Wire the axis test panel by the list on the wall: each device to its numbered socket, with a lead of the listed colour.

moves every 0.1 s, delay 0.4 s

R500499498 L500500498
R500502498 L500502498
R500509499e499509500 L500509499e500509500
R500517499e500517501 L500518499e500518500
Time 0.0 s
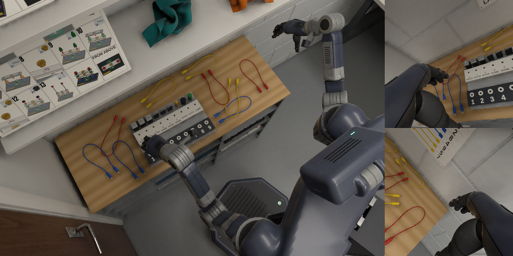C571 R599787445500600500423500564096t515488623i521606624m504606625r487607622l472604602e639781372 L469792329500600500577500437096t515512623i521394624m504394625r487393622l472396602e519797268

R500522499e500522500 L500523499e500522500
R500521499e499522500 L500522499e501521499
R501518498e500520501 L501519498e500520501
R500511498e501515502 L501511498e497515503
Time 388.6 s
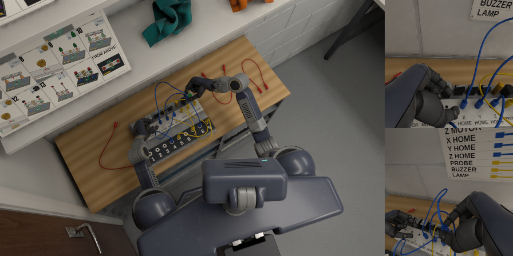C571 R493804387439569461446500584002t516534624i516558626m506545563r489543556l478542551e575808332 L454835369551574543568496427012t515472624i515434625m507457574r490460566l478461559e474816256

R476517463499518501500 L482473484502511499500
R475518463500518501500 L482474483501511499500
R475520463500518500500 L482475482501511499500
R474521463500518500500 L481475481501511499500
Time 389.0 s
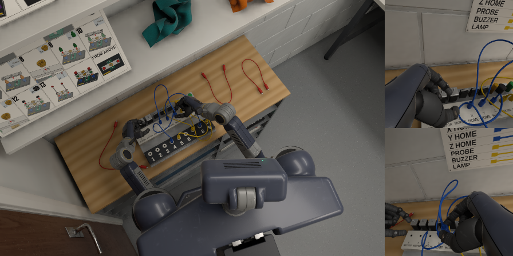C571 R481811371430569479470500596002t516534624i516558626m506545563r489543556l478542551e573815311 L446823362558573537556498417012t515472624i515434625m507457574r490460566l478461559e475817263

R474523462500518500500 L481476481501510498500e482490540
R477523467501516501500 L482477482501509499500
R485523479501513502500 L485480484500507499500
R493525489500510501500 L487482486500506499500e473495505
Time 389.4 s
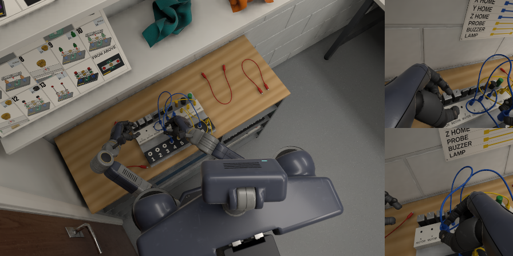C571 R470820356427568497496501600002t516534624i516558626m506545563r489543556l478542551e574817300 L438812354564571529542500409012t515472624i515434625m507457574r490460566l478461559e472816278

R497525493500507500500 L488483486500505499500e467499485
R499525496500504500500 L487483484e466500477
R501520499 L490487487500501500500e474499480
R502510499 L496493493e488499489
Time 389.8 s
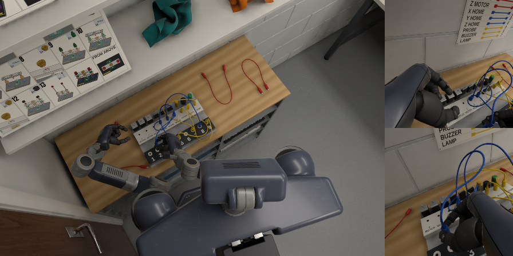C571 R461830344427567513518500598002t516534624i516558626m506545563r489543556l478542551e570816306 L431802347568570522531500405012t515472624i515434625m507457574r490460566l478461559e464812292

R502502500 Le497500497
hold
hold
hold
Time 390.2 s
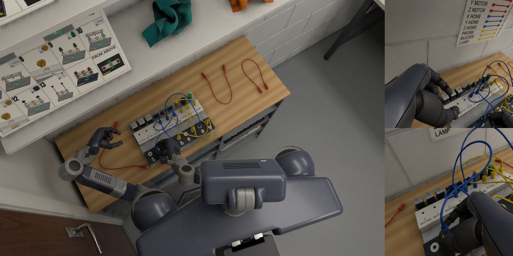C571 R460840343428567517523500597002t516534624i516558626m506545563r489543556l478542551e568816307 L426797341569570519527500404012t515472624i515434625m507457574r490460566l478461559e451811285

hold
L502499499
R502499500
hold
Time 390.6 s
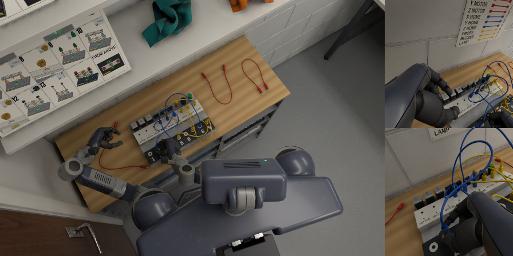C571 R460840343428567517523500597002t516534624i516558626m506545563r489543556l478542551e568816307 L426796341569569520527500404012t515472624i515434625m507457574r490460566l478461559e450811284

hold
hold
R501503500501501502500
R501507500502500504500
R501507499501500503500
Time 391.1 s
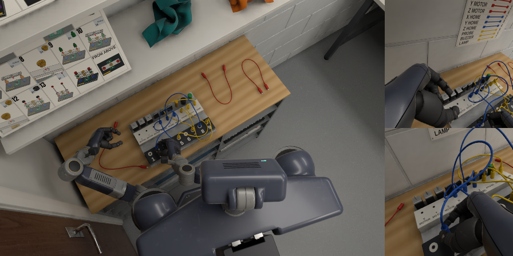C571 R460840343428567517523500597002t516534624i516558626m506545563r489543556l478542551e569816307 L426796341569569520527500404012t515472624i515434625m507457574r490460566l478461559e450811284

R502505499
R502506499
R503508498
hold
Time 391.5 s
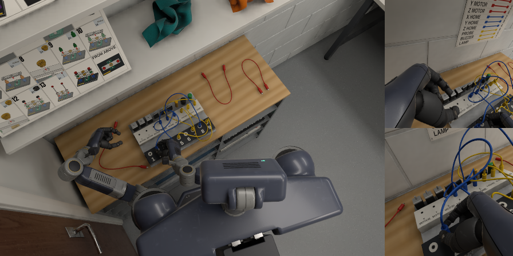C571 R460842344426565518523499597002t516534624i516558626m506545563r489543556l478542551e569816306 L426796341569569520527500404012t515472624i515434625m507457574r490460566l478461559e450811284

R502504499
hold
hold
hold
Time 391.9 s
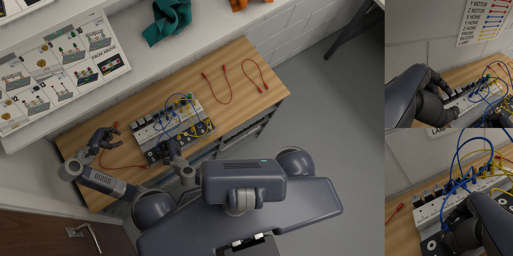C571 R461844343425564519524500597002t517535624i517558626m506545563r489543556l478542551e570816305 L426796341569569520527500404012t515472624i515434625m507457574r490460566l478461559e450811284

R501506498t499519493i503480491
R502509498t500523491i504476489
R502512498t500523490i504475488
R502514498
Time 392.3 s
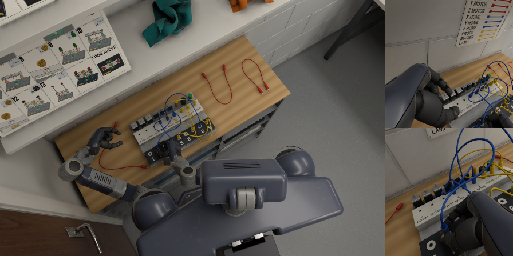C571 R461844344425564519524500597002t517535624i517558626m506545563r489543556l478542551e570816305 L426796341569569520527500404012t515472624i515434625m507457574r490460566l478461559e450811284

R502513498t499523490
hold
R501505498
R500502498
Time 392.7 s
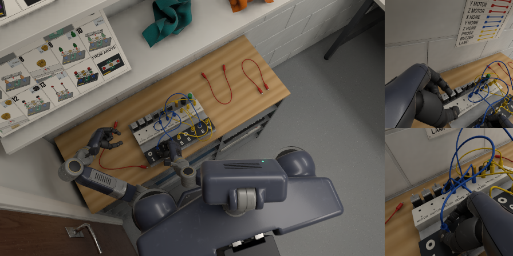C571 R461845343425563519524499597001t518535624i516557625m506545563r489543556l478542551e570816305 L426796341569569520527500404012t515472624i515434625m507457574r490460566l478461559e450811284

R500501499
R500502499t497523491
hold
hold
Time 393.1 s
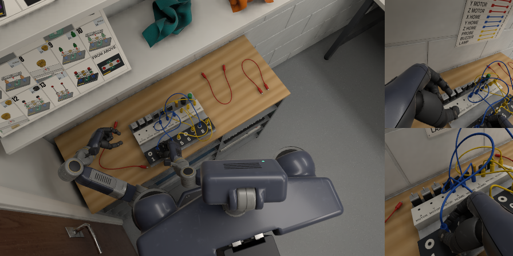C571 R461846344425564519524499597001t519535624i516557625m506545563r489543556l478542551e570816305 L426796341569569520527500404012t515472624i515434625m507457574r490460566l478461559e450811284

Rt498518493i503481492
Rt500506498i501493498
Rt500499500i500501500
Rt500498500i500502500
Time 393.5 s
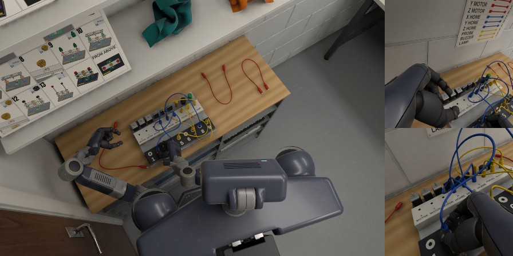C571 R460845344425564519524499597001t517534624i516557625m506545563r489543556l478542551e570816305 L426796341569569520527500404012t515472624i515434625m507457574r490460566l478461559e450811284

Rt500497500i500503500
Rt500496500i500504500
Rt499495500i499506499m500498503r500498504l501498503
Rt498498501i499505500m500499507r500499503l501497504
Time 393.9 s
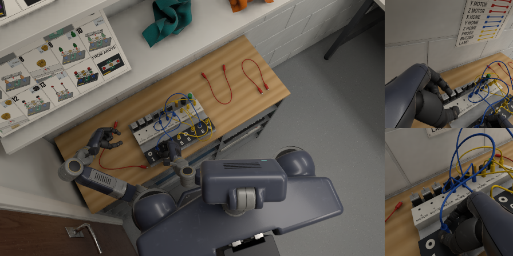C571 R460846344426564518524500597004t518533624i516559626m506545563r489543556l478542551e570816305 L426796341569569520527500404012t515472624i515434625m507457574r490460566l478461559e450811284

Rm500499505r500498507l500499504
Rm500500503l500499502
R502498499t499500500m500500502r500500504l500500502
R509492498m500500502r500500502
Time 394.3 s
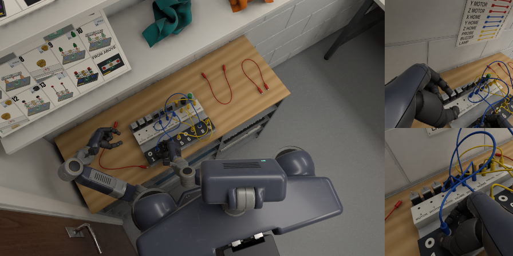C571 R460846343426564518524500597010t517528624i515564625m506544565r490542558l478541552e570816305 L426796341569569520527500404012t515472624i515434625m507457574r490460566l478461559e450811284

R517484496m500500502r500500502l501500502
R525475493m500500502
R529469491m500500502r500500502l501500502
R527464486m500500502
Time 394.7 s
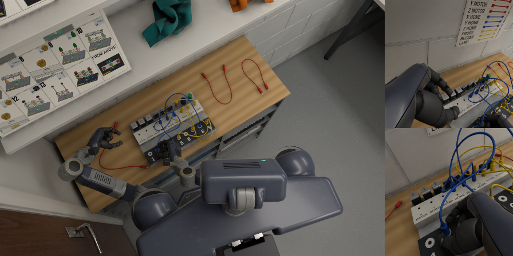C571 R461846343426565518524500597011t515528625i515566626m507543569r490541564l478540556e570816305 L426796341569569520527500404012t515472624i515434625m507457574r490460566l478461559e450811284

R520460480m500500502
R510458474m500500502l500500501
R502459470
R497460468m499501501
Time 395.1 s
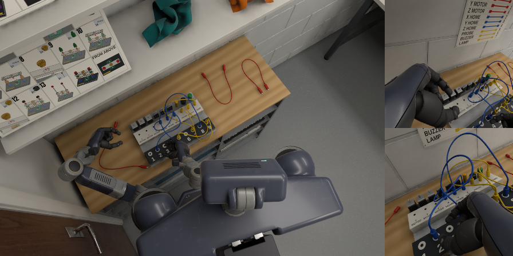C571 R471834340426565518524500597012t515528625i515566626m507543572r490540566l479540558e578816295 L426796341569569520527500404012t515472624i515434625m507457574r490460566l478461559e450811284

R495463469
R496477480
R498492492
R500499497
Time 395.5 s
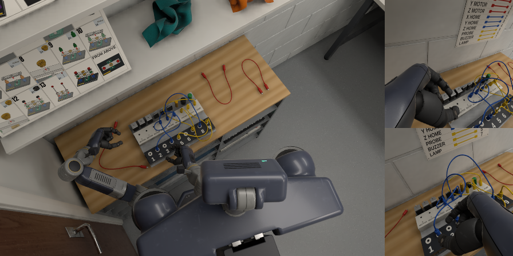C571 R475816329426564518524500597011t515528625i515566626m507543574r490540566l478540559e579816295 L426796341569569520527500404012t515472624i515434625m507457574r490460566l478461559e450811284

hold
B500499500
B502491500
B506477499
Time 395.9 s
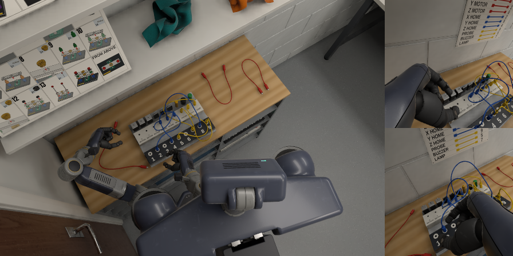C571 R474809322426565518524500597012t515528625i515566626m506543574r490540566l478540559e570816305 L426796341569569520527500404012t515472624i515434625m507457574r490460566l478461559e450811284

B510463499
B513453499
B514450499
B512454499
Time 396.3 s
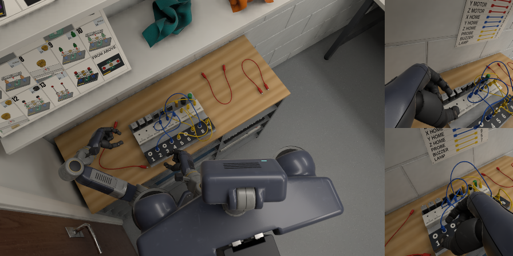C571 R475809323426565518524499597012t515528625i515566626m506543574r490540566l478540559e571816306 L427796342570569520527500404012t515472624i515434625m507457574r490460566l478461559e451811285

B509464499
B505479500
hold
hold
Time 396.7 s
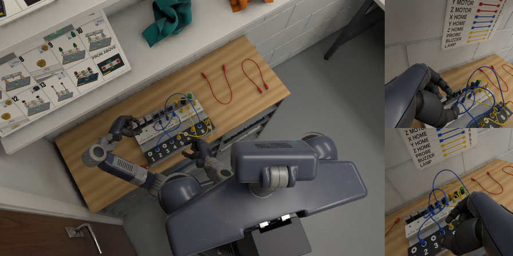C571 R495808335426564518524500597012t515528625i515566626m506543574r490540566l478540559e588816315 L448796355569570519526500404012t515472624i515434625m507457574r490460566l478461559e468811295

hold
hold
R504499502
hold
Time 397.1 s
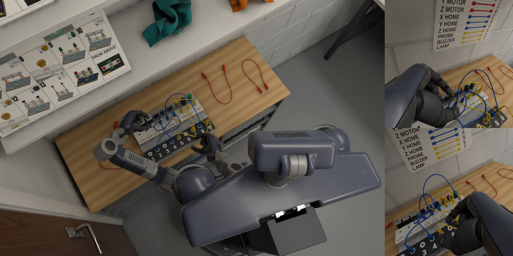C571 R501808339426564518524500597012t515528625i515566626m506543574r490540566l478540559e596816321 L454796358569570519527500404012t515472624i515434625m507457574r490460566l478461559e477811301

hold
hold
hold
hold
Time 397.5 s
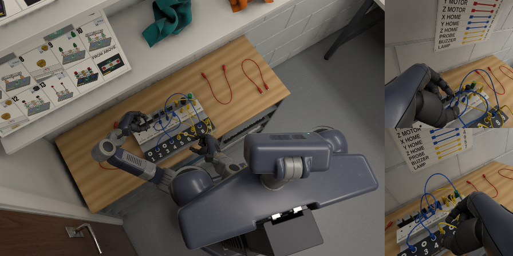C571 R500808339426564519524500597012t515528625i515566626m506543574r490540566l478540559e596816321 L453796358569569519526500404012t515472624i515434625m507457574r490460566l478461559e477811300

R507504517499497497500
R513509534499493494500
R515510540498490491500
R514509539498488488500
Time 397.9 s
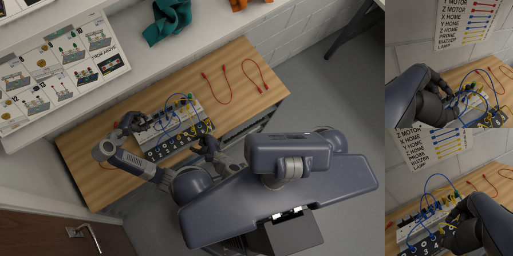C571 R500808338426564519524500597012t515528625i515566626m506543574r490540566l478540559e596816321 L453796358569569519527500404012t515472624i515434625m507457574r490460566l478461559e477811301

R513508536499486487500
R512507534500486488500
R511506531501486488500
R510506530501486487500
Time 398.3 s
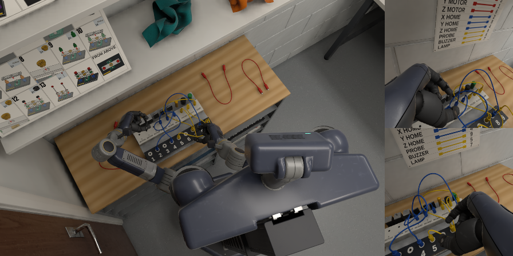C571 R505812352432573509513500599012t515528625i515566626m506543574r490540566l478540559e603817314 L453796358569569519527500404012t515472624i515434625m507457574r490460566l478461559e477811301

R510506529502487487500
R509507527503487487500
R509507526503486487500
R509506525504486487500
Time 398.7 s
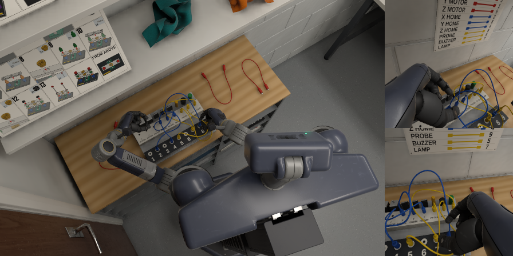C571 R510816366446584495492500600012t515528625i515566626m506543574r490540566l478540559e602817315 L453796358569569519527500404012t515472624i515434625m507457574r490460566l478461559e477811301

R508506525505486488500
R508506524505486488500
R508506523505487488500
R508506523506487489500
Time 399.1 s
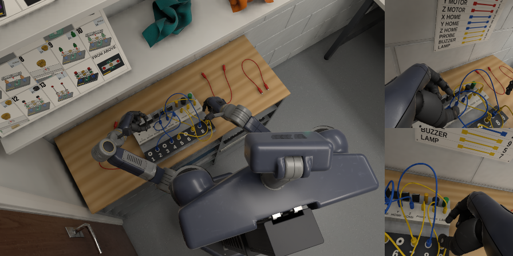C571 R514820378466593490471500596012t515528625i515566626m506543574r490540566l478540559e598816324 L453796358569569519527500404012t515472624i515434625m507457574r490460566l478461559e477811301

R508506523507487489500
R508506522508486489500
R507507521508486490500
R507507521509486491500
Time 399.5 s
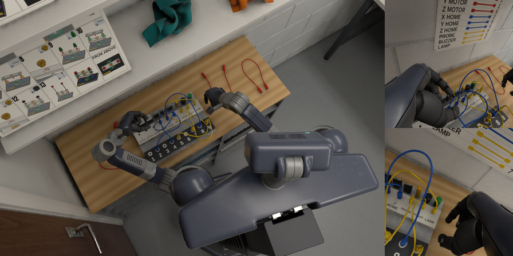C571 R518823389486599492452500588012t515528625i515566626m506543574r490540566l478540559e595814334 L453796358569569519527500404012t515472624i515434625m507457574r490460566l478461559e477811301

R508506522509487491500
R509506522509487491500
R509507522510486492500
R509508521511486492500
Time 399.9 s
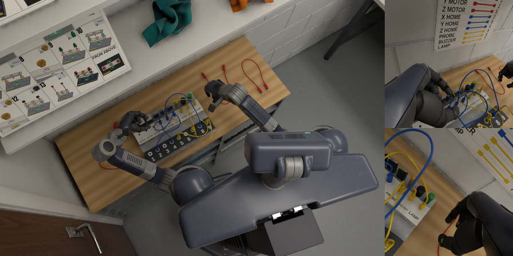C571 R521826399502600502435500576012t515528625i515566626m506543574r490540566l478540559e595811340 L453796358569569519527500404012t515472624i515434625m507457574r490460566l478461559e477811300

R509507522511487493500
R509507522511487493500
R510508522512486494500
R510508523512486495500e511499502
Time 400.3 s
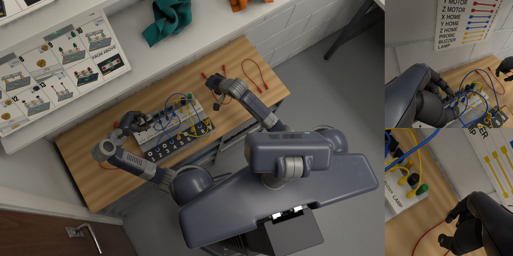C571 R525829410514597518421500561012t515528625i515566626m506543574r490540566l478540559e597810344 L453796358569569519527500404012t515472624i515434625m507457574r490460566l478461559e477811300

R511508523512486495500
R511508524512487496500
R511510525513487497500
R512510526513486497500
